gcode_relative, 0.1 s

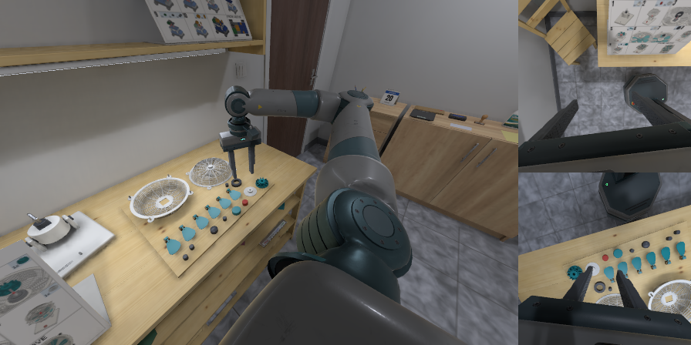R 433 -450 188, -1 0 -100, 53 85 0, 57. L 378 532 386, 0 0 -100, 0 -100 0, 128. Base. Head -56 40. Camera 101 -70 607, 43 -63 -64, -83 -56 0

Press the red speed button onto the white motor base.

T1 G91 G1 X-0.1 Y1.0 Z-21.2 A0.1 B-0.1 C-3.8 S40.6
